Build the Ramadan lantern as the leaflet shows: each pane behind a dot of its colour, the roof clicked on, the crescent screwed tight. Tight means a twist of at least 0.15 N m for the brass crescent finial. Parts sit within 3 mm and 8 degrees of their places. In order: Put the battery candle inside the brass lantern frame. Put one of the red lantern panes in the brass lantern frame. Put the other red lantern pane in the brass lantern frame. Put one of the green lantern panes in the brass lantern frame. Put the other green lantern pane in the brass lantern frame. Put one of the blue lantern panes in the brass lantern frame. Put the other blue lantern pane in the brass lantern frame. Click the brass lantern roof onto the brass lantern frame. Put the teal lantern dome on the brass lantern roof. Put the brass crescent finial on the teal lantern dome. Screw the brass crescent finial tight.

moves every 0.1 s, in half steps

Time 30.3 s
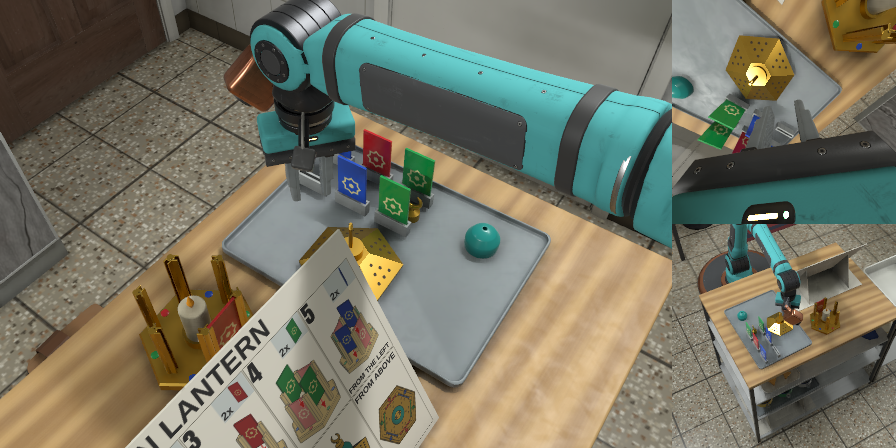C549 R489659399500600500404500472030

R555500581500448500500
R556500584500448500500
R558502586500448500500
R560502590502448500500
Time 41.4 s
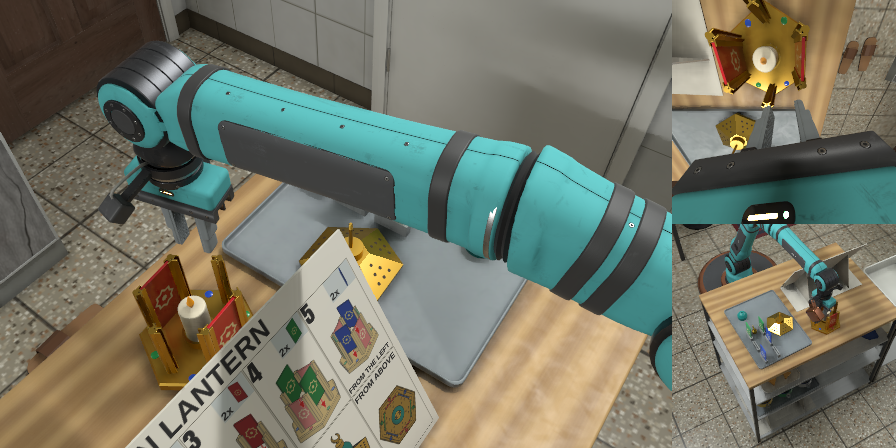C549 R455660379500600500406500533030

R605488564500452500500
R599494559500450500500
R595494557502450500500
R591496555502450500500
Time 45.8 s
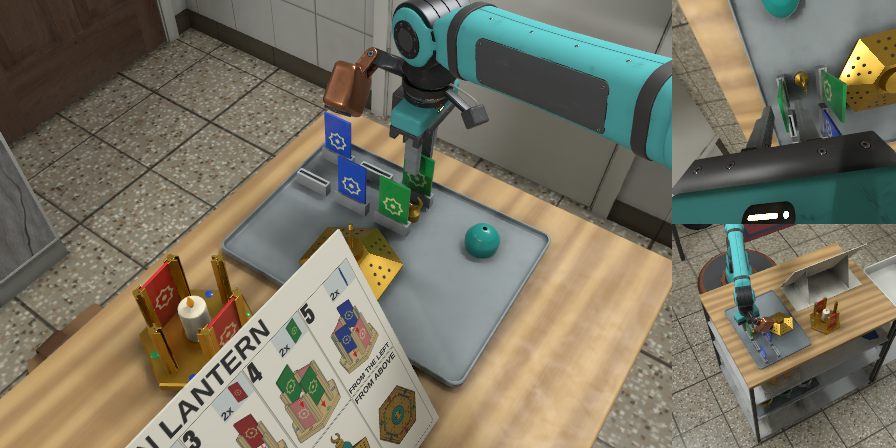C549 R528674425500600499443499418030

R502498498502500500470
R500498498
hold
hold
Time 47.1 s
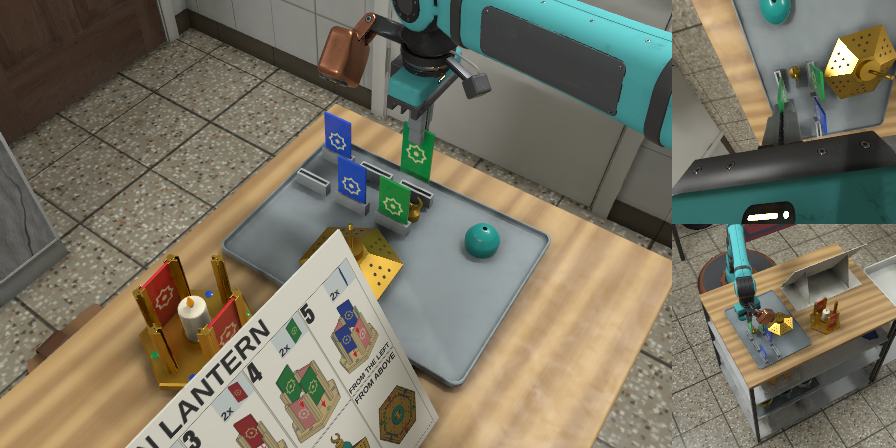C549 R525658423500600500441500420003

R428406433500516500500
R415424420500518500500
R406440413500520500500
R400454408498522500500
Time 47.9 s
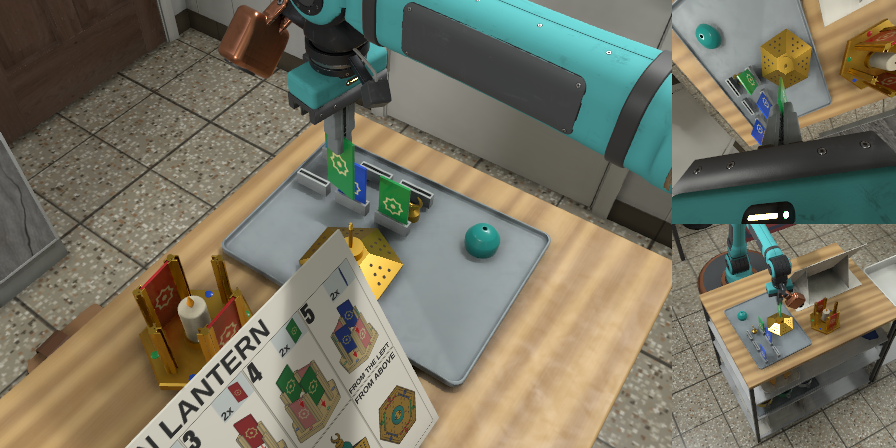C549 R496640397500600501424501435003

R394490404498522502500
R394492404498522500500
R396494404500520500500
R398496406500518502500
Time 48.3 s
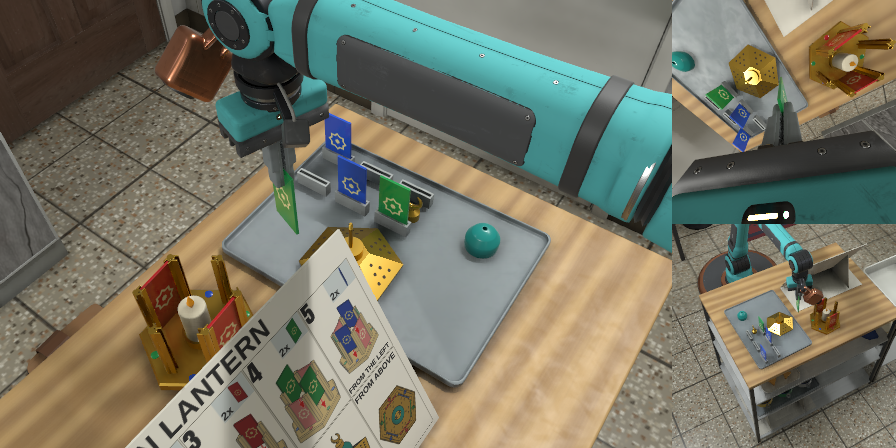C549 R479639382500600500416501445003

R404504411500514502500
R420510428500512502500
R443514446
R467514467
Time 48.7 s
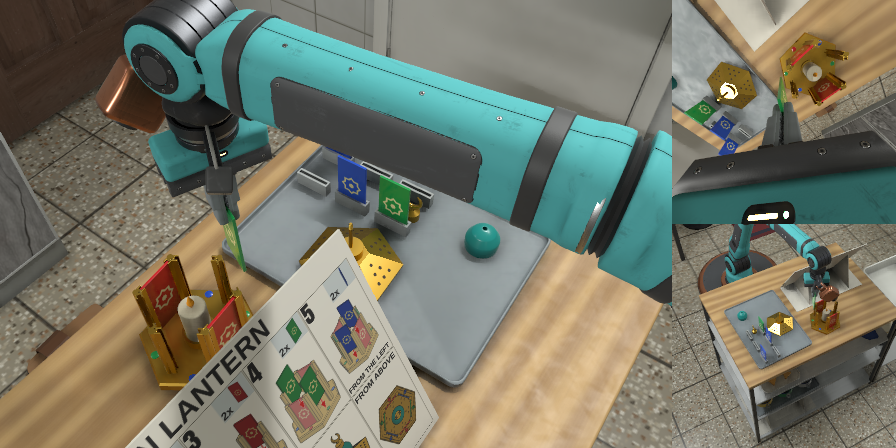C549 R465641370500600501413501451003

R484510482
R495506491500502500500
hold
hold
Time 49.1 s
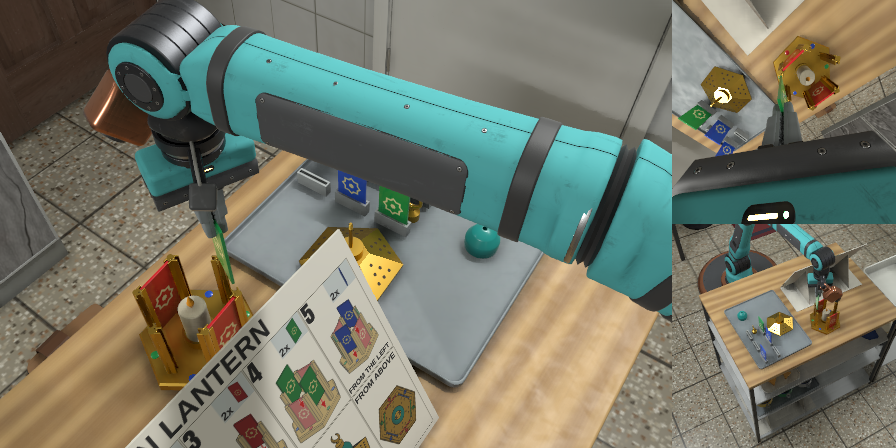C549 R463643368500600501412500452003

hold
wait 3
R506496503
hold
hold
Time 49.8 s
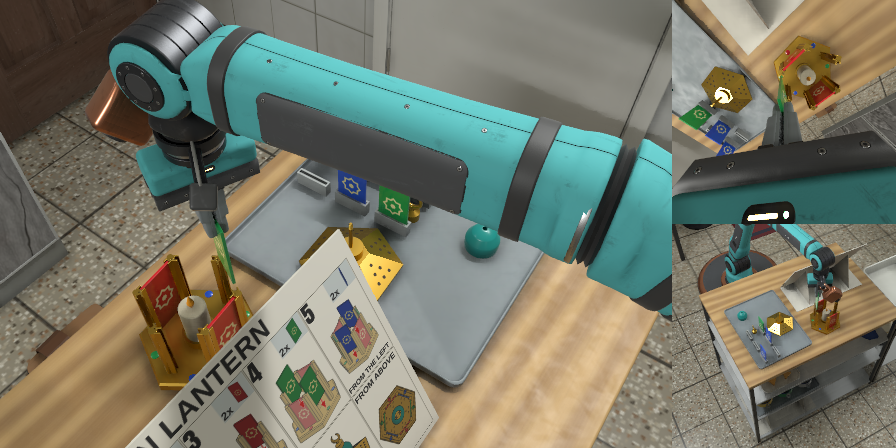C549 R463643368500600501412501452003

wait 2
R502504500
R504512502
R504522502
R504530502
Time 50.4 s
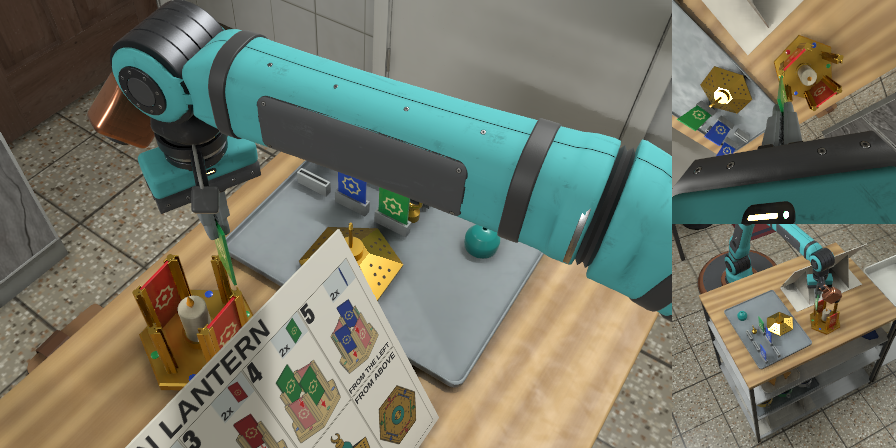C549 R463644368500600501412501452003

R502542500
R502556500
R502586500
R500620500
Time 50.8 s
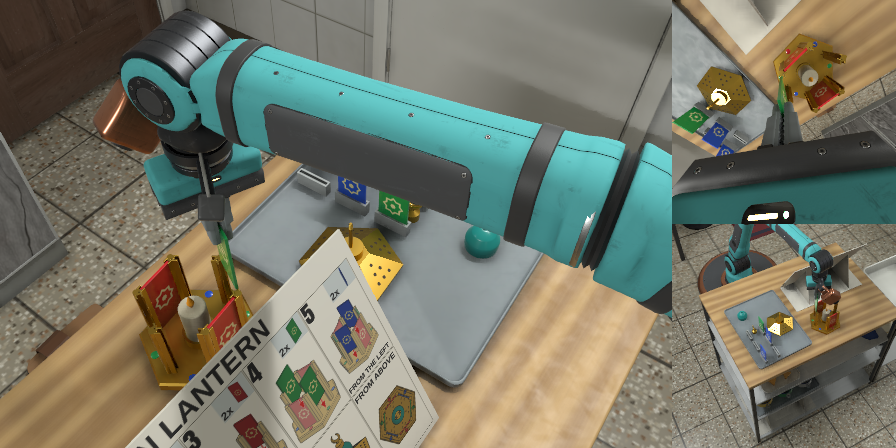C549 R464647368499600501412500452002

R500500502500500500500
hold
hold
hold
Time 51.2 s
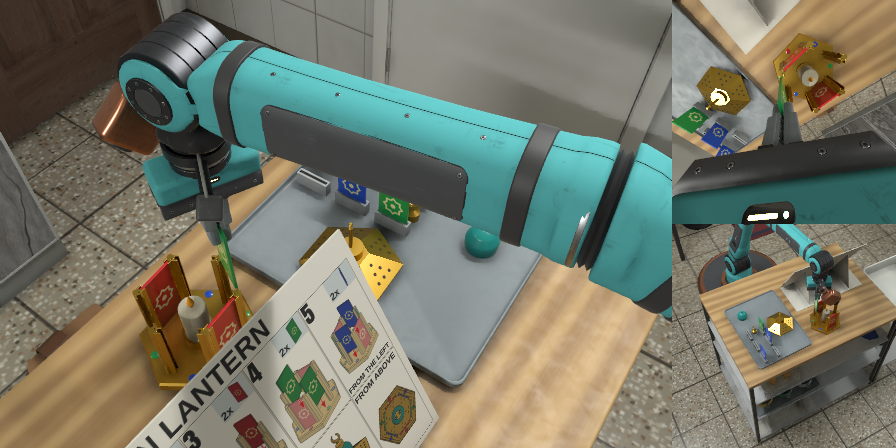C549 R463647369499600501412500452003

hold
R502496498
R502494498
R500490496
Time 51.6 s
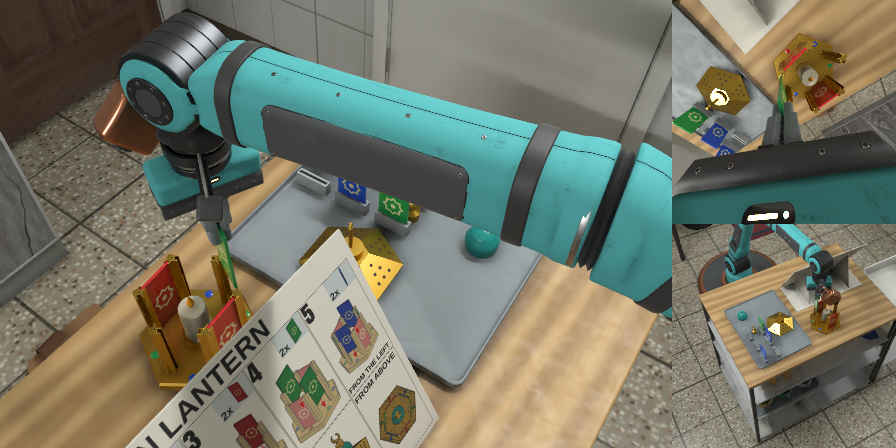C549 R463647369499600501412500452003

R501486494
R501486494
hold
hold
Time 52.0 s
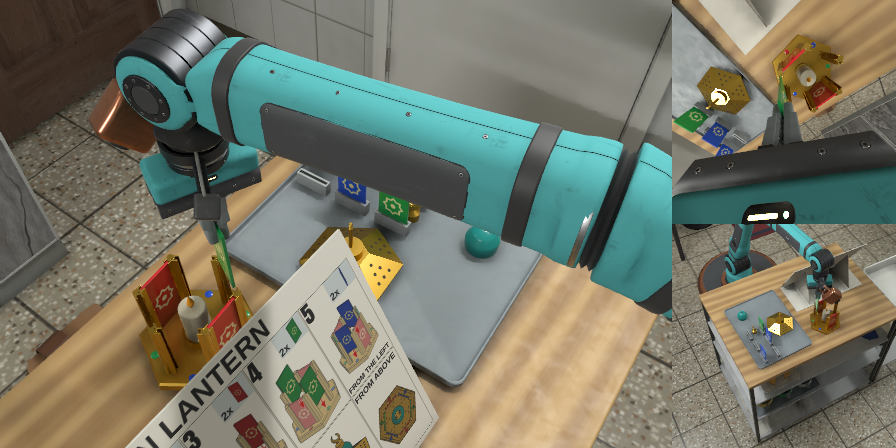C549 R463646368499600501412500452003

R502496498
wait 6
R504500500
R504504500
R504508500
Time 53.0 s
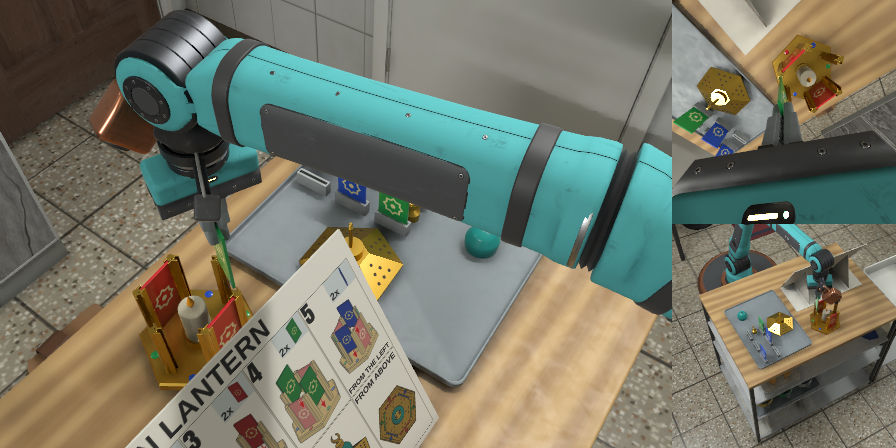C549 R463646368499600501412500452003

R504510500
R502510500
R502506500
R502502500
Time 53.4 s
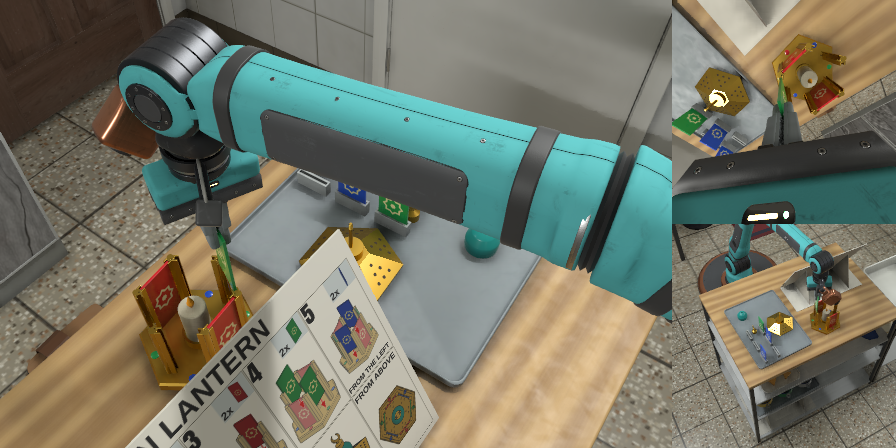C549 R463648368499600501412500452003

hold
hold
hold
R502510498
R502526498
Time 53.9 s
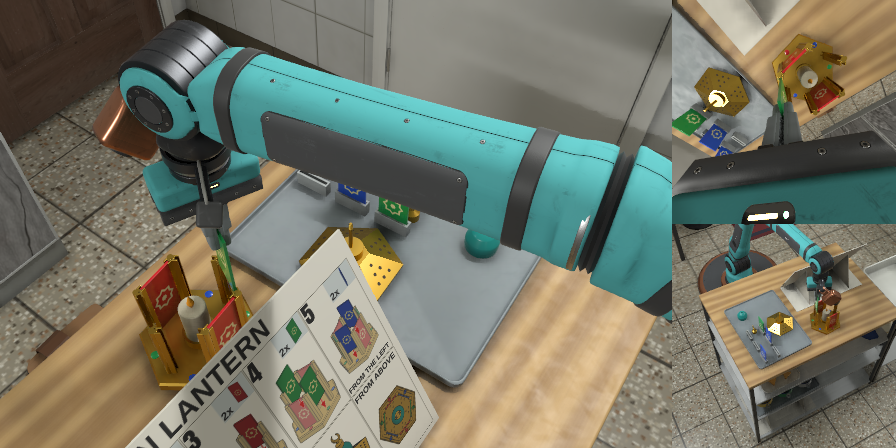C549 R463649368499600501412500452003

R502554498
R504580500
R504598500
R504600500
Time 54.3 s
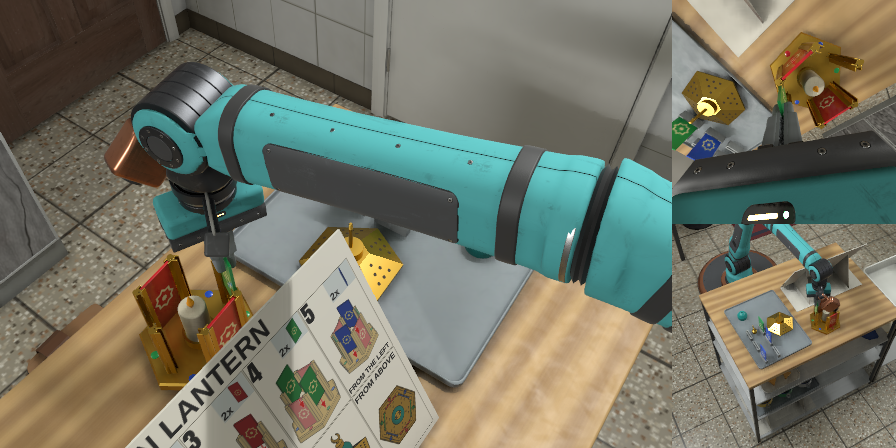C549 R463662368499600501412500452003

R504584498
R504560498
R502532498
hold
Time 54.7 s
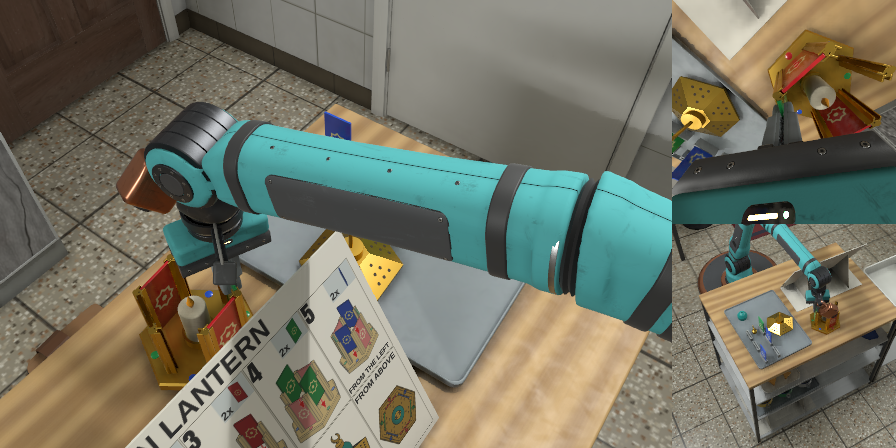C549 R463672368499600501412500452003

R502502500
hold
hold
hold
R502496498500500500519
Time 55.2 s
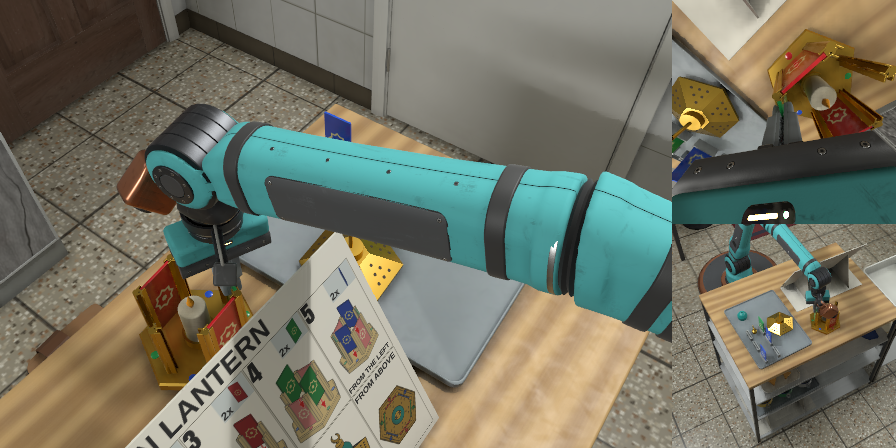C549 R463672368499600501412500452003

hold
hold
hold
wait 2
R504484500
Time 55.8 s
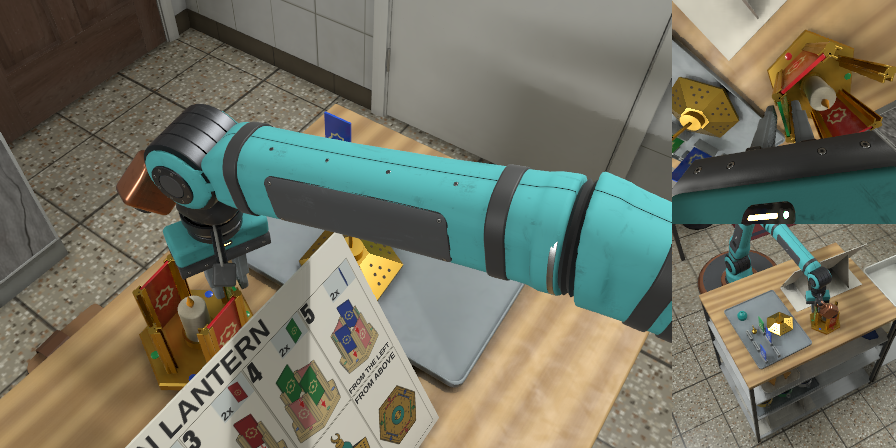C549 R463672368499600501412500452022

R504470500
R508450503
R515438509
R538442528
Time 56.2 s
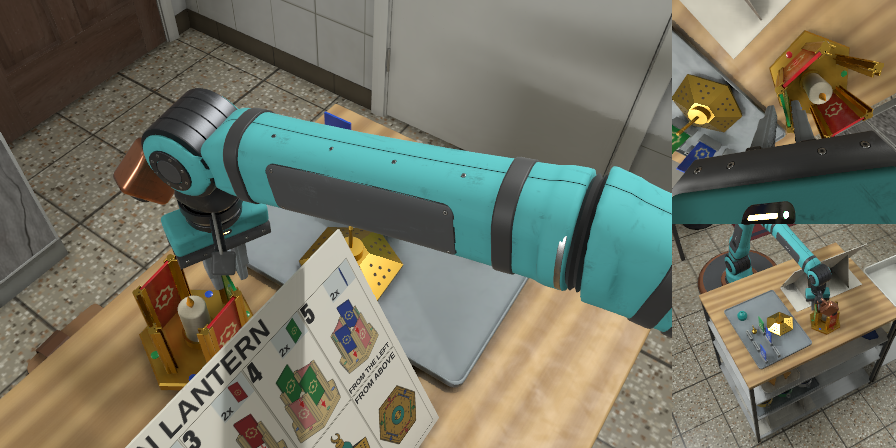C549 R463666368499600501412500452022

R562452548500500500508
R586464566
R603476578
R613484585500496500500
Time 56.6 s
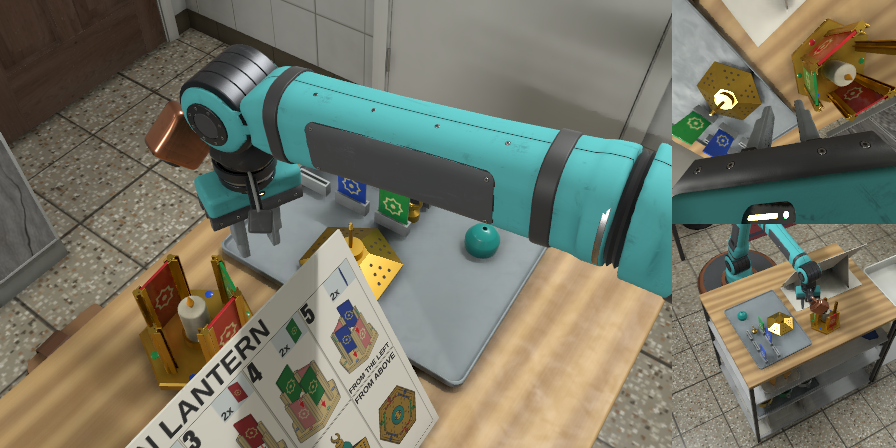C549 R475660378499600501412499452030

R616492587500488500500
R616496587500476498500
R616498587500466498500
R613502585500458498500
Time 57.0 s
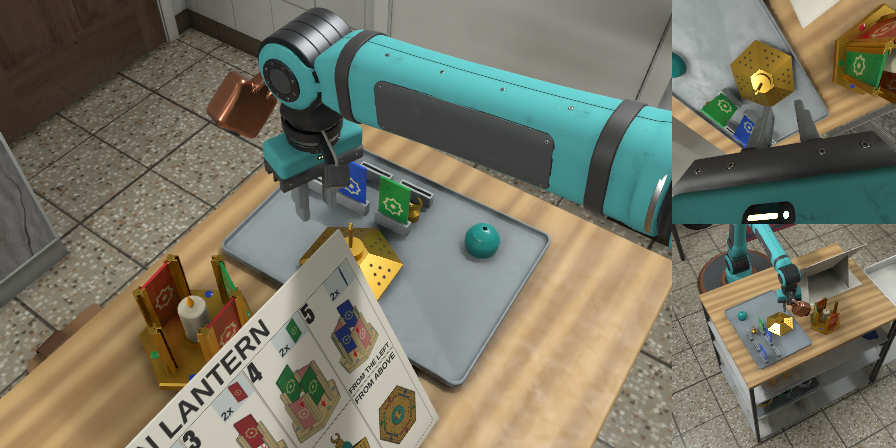C549 R493659391499600500417499444030

R611504583500454498500
R609510580500454500500
R603516576500456498500
R584520564500466500500
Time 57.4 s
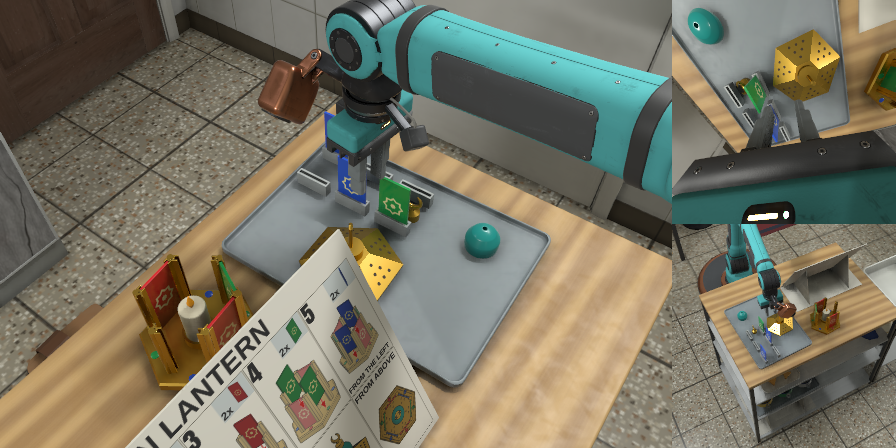C549 R510661405499600500434499425030

R564522548500476498500
R540520528
R521516514
R510508505502496500500
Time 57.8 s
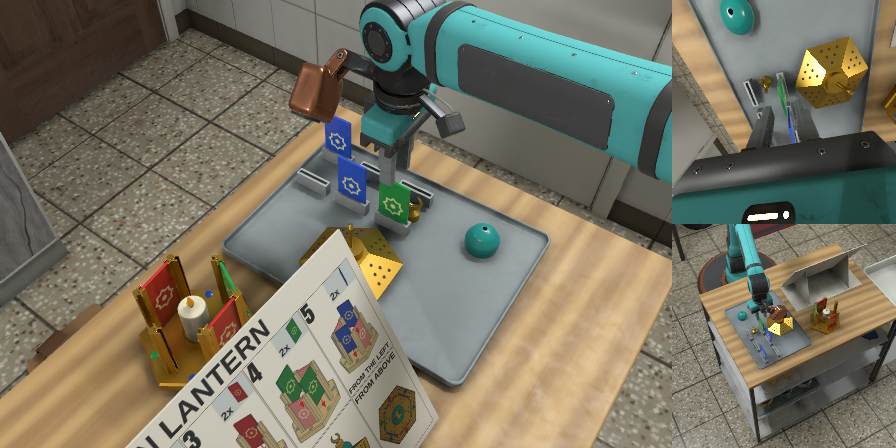C549 R517665411500600500442500418030

hold
hold
R502498498500500500500
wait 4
R500498498
R498498498
